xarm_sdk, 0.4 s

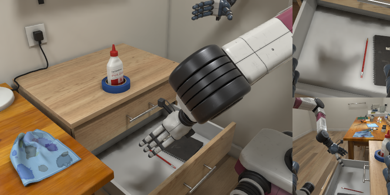R 563 -73 531, -26 96 -9, 96 27 1, 126, tips 0 -75 145, 23 74 147, 0 74 147, -23 74 147. L 441 371 223, 61 7 -79, 14 -99 2, 126, tips 0 76 145, 23 -74 147, 0 -74 147, -23 -74 147. Camera -9 906 800, 59 -62 -52, -72 -70 0
right.set_servo_cartesian([562.7, -72.6, 530.8, 171.4, -84.9, 114.0])
right.set_gripper_position(850)
right.move_thumb(0.0, -75.3, 145.1)
right.move_index(23.0, 73.6, 146.7)
right.move_middle(0.0, 73.6, 146.7)
right.move_ring(-23.0, 73.6, 146.7)
left.set_servo_cartesian([441.3, 370.7, 223.4, 178.6, -37.6, 8.7])
left.set_gripper_position(850)
left.move_thumb(0.0, 76.2, 144.6)
left.move_index(23.0, -74.1, 146.8)
left.move_middle(0.0, -74.2, 146.8)
left.move_ring(-23.0, -73.8, 146.5)

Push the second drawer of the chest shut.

right.set_servo_cartesian([562.6, -72.6, 530.7, 171.4, -84.9, 114.0])
left.set_servo_cartesian([350.2, 387.1, 184.0, 176.3, -30.1, 9.3])
left.move_thumb(0.0, 76.1, 144.7)
left.move_index(23.0, -74.0, 146.9)
left.move_middle(0.0, -74.1, 146.9)
left.move_ring(-23.0, -74.6, 146.1)
